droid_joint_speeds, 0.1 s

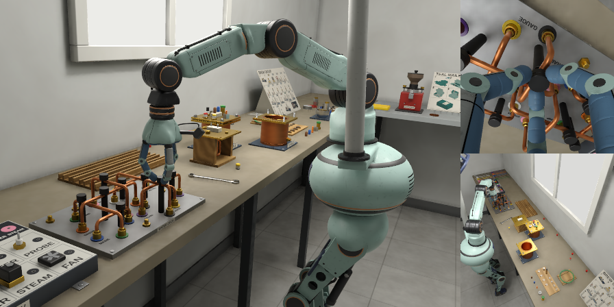R joints -62 58 50 -6 69 -25, 306 599 958, 0 0 -100, 1 100 0, 18, tips 0 -15 146, 14 10 146, -16 9 146. Torso joints 304. Base. Camera -279 1381 1306, 44 -86 -28, -88 -47 5

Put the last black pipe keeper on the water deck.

[0.00, 0.00, 0.00, 0.00, 0.00, 0.00, 0.86, 0.000, -0.011, 0.000, 0.021, 0.020, 0.001, -0.031, 0.011, 0.001, 0.000, 0.000, 0.000, 0.00]
